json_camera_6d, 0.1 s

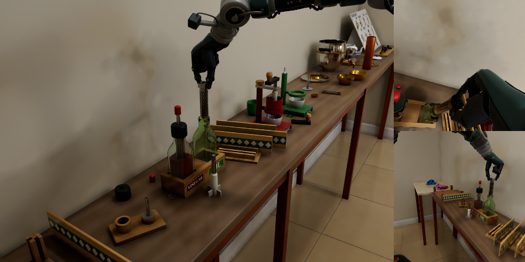R 19 -133 928, 1 92 39, -56 -31 76, 14, tips 16 27 124, 15 66 125, 7 45 63, -10 42 56, -22 41 51. Base. Camera 533, -4 -91 -41
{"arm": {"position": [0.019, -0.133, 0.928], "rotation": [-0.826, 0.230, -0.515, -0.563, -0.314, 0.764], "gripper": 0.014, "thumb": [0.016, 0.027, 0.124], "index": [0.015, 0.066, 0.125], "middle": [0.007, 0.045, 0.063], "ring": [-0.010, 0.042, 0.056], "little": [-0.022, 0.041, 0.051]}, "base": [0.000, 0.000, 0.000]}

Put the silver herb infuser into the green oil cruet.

{"arm": {"position": [0.019, -0.116, 0.935], "rotation": [-0.826, 0.230, -0.515, -0.563, -0.314, 0.764], "gripper": 0.000, "thumb": [0.016, 0.041, 0.121], "index": [0.017, 0.053, 0.122], "middle": [0.007, 0.045, 0.063], "ring": [-0.010, 0.042, 0.056], "little": [-0.021, 0.041, 0.051]}, "base": [0.000, 0.000, 0.000]}
